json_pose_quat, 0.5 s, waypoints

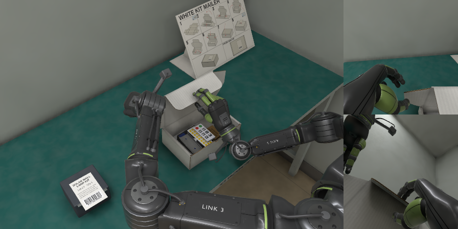R 601 6 197, 100 1 -9, 9 1 100, 34, tips 15 26 124, 24 76 124, 7 75 124, -10 41 63, -21 39 56. L 651 184 225, 16 -48 -86, -94 -33 1, 34, tips 15 -22 125, 24 -71 125, 6 -71 125, -10 -40 67, -22 -39 60. Base. Camera -11 595 989, 55 -43 -71, -61 -79 0
{"right": {"position": [0.601, 0.006, 0.197], "rotation": [0.479, 0.516, 0.527, 0.476], "gripper": 0.034, "thumb": [0.015, 0.026, 0.124], "index": [0.024, 0.076, 0.124], "middle": [0.007, 0.075, 0.124], "ring": [-0.010, 0.041, 0.063], "little": [-0.021, 0.039, 0.056]}, "left": {"position": [0.651, 0.184, 0.225], "rotation": [0.156, 0.788, -0.556, 0.214], "gripper": 0.034, "thumb": [0.015, -0.022, 0.125], "index": [0.024, -0.071, 0.125], "middle": [0.006, -0.071, 0.125], "ring": [-0.010, -0.040, 0.067], "little": [-0.022, -0.039, 0.060]}, "base": [0.000, 0.000, 0.000]}

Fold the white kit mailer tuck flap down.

{"right": {"position": [0.603, 0.006, 0.195], "rotation": [0.479, 0.518, 0.528, 0.474], "gripper": 0.028, "thumb": [0.015, 0.025, 0.124], "index": [0.022, 0.067, 0.125], "middle": [0.005, 0.069, 0.125], "ring": [-0.010, 0.040, 0.066], "little": [-0.021, 0.039, 0.059]}, "left": {"position": [0.651, 0.183, 0.225], "thumb": [0.015, -0.022, 0.124], "ring": [-0.010, -0.041, 0.067], "little": [-0.021, -0.039, 0.060]}}
